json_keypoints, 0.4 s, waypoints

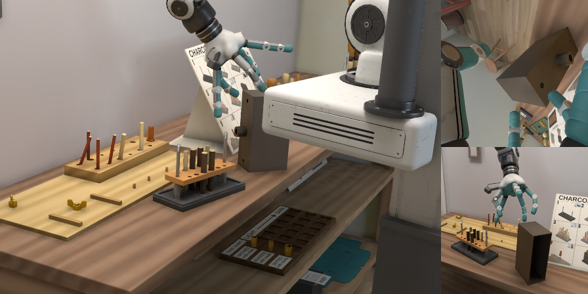R 482 -182 224, -43 -51 -75, 84 -53 -12, 102, tips 0 -59 147, 113 -36 129, 35 47 147, -35 48 146, -113 -36 129. Base. Camera -531 1188 580, 60 -75 -29, -77 -64 6
{"arm": {"points": [533.9, -121.6, 313.4, 431.4, -149.8, 230.8, 533.5, -215.1, 216.5], "thumb": [0.0, -59.3, 146.7], "index": [113.0, -36.4, 128.9], "middle": [34.8, 47.3, 146.8], "ring": [-34.6, 47.7, 146.2], "little": [-113.0, -36.4, 129.1]}, "base": [0.0, 0.0, 0.000]}

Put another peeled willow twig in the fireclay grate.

{"arm": {"points": [566.5, -127.9, 265.3, 470.7, -170.4, 180.5, 576.8, -231.9, 180.2], "index": [112.8, -36.3, 129.0], "middle": [34.8, 46.8, 146.8], "ring": [-34.7, 48.0, 146.2], "little": [-112.9, -36.3, 129.2]}}
